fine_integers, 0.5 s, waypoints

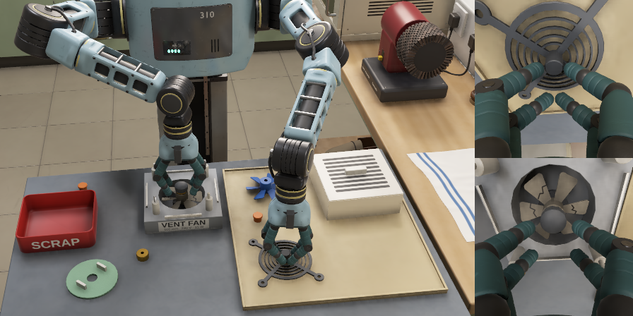R 463 -60 81, 9 -1 -100, 9 100 0, 38, tips 18 -27 131, 19 27 131, -19 27 131, -19 -27 131. L 663 139 41, 20 -5 -98, 18 98 -1, 20, tips 19 18 131, 19 -18 131, -19 -8 128, -19 9 128. Base. Camera 1542 -82 977, -79 11 -61, 13 99 0
46328,-6037,8147,1335,30529,-83,3760,1831,-2704,13126,1857,2676,13148,-1857,2727,13148,-1857,-2695,13110,66338,13925,4120,2578,29203,-460,1971,1895,1788,13085,1857,-1804,13107,-1857,-759,12771,-1857,928,12825,0,0,0

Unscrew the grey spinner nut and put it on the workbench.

46299,-6104,6924,1708,30484,-2,1095,1831,-1861,13135,1857,1705,13149,-1857,1618,13156,-1857,-1731,13117,66323,13907,6704,2598,29210,-465,3274,1815,2468,13090,1857,-2404,13107,-1857,-2252,13100,-1857,2302,13053,-18,6,0
